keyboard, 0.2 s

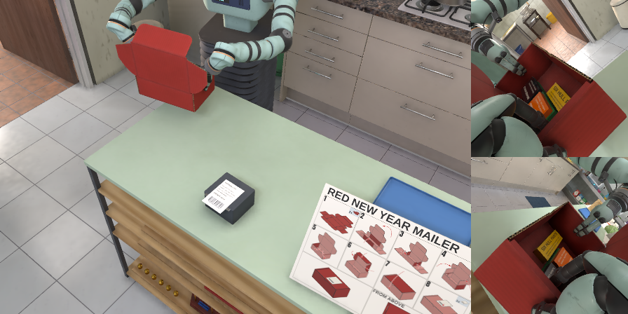R -326 949 1405, 0 100 0, 90 0 -43, 3, tips 14 30 104, 18 46 105, 7 46 105. L -113 951 1298, 0 100 0, 90 0 -44, 3, tips 13 -31 104, 18 -46 106, 5 -47 105. Base. Camera 1102, 0 71 70, 100 -1 0

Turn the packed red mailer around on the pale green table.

R> x3 L> x3 middle 0 3 -2 B 8 -34 2.9
